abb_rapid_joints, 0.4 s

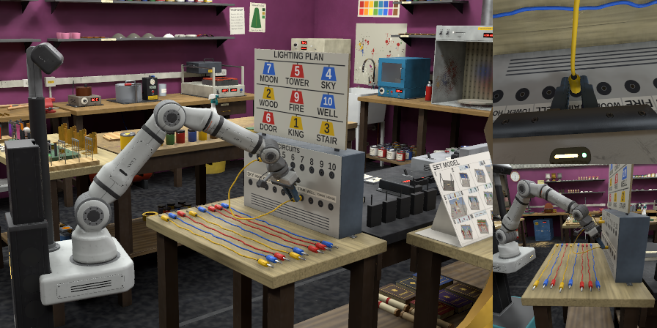R joints 9 35 82 22 34 -38, 776 -62 968, 53 13 -84, -24 97 0, 16. Torso joints 416. Base. Camera -300 -2013 1587, 40 89 -22, 91 -41 0
MoveAbsJ [8.6,35.1,82.4,22.4,33.5,-38.3], vmax, fine, tool0;
g_MoveTo 16.4;
Set_torso [415.6];
Set_base [0.0,0.0,0.0];

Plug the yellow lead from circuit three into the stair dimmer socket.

MoveAbsJ [8.3,35.8,81.7,23.4,32.1,-38.8], vmax, fine, tool0;
g_MoveTo 0.0;
